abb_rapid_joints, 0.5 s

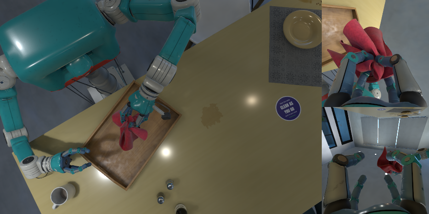R joints 31 36 -5 109 99 -52 -80, 504 -149 248, 38 92 1, -65 26 72, 60, tips 0 -37 123, 36 0 123, 0 36 123, -36 0 123. L joints 106 65 -70 93 -50 54 29, 496 87 404, 29 -76 -58, 81 -12 57, 9, tips 0 8 121, 14 0 119, 0 -14 122, -14 0 123. Torso joints 561. Camera 603 154 1106, -14 7 -99, 52 85 -1
T_ROB_R: MoveAbsJ [31.3,35.7,-4.8,109.1,99.0,-52.1,-79.9], vmax, fine, tool0;
T_ROB_R: g_MoveTo 59.6;
T_ROB_R: Set_thumb [0.0,-36.5,123.3];
T_ROB_R: Set_index [36.4,0.0,123.0];
T_ROB_R: Set_middle [0.0,36.5,123.0];
T_ROB_R: Set_ring [-36.4,0.0,123.0];
T_ROB_L: MoveAbsJ [106.2,65.3,-69.7,92.7,-50.4,54.3,29.1], vmax, fine, tool0;
T_ROB_L: g_MoveTo 8.8;
T_ROB_L: Set_thumb [0.0,8.4,120.9];
T_ROB_L: Set_index [13.9,0.0,119.1];
T_ROB_L: Set_middle [0.0,-13.8,121.9];
T_ROB_L: Set_ring [-13.9,0.0,122.5];
Set_torso [561.4];

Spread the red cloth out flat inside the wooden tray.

T_ROB_R: MoveAbsJ [31.2,35.3,-4.5,109.2,98.7,-52.5,-79.8], vmax, fine, tool0;
T_ROB_R: g_MoveTo 59.8;
T_ROB_R: Set_thumb [0.0,-37.2,123.2];
T_ROB_R: Set_index [36.8,0.0,123.1];
T_ROB_R: Set_middle [0.0,36.8,123.1];
T_ROB_R: Set_ring [-36.8,0.0,123.1];
T_ROB_L: MoveAbsJ [106.0,65.3,-69.5,92.7,-50.3,54.3,28.7], vmax, fine, tool0;
T_ROB_L: g_MoveTo 0.0;
T_ROB_L: Set_thumb [0.0,-14.3,103.1];
T_ROB_L: Set_index [-15.7,0.0,97.3];
T_ROB_L: Set_middle [0.0,20.7,93.8];
T_ROB_L: Set_ring [21.9,0.0,92.2];
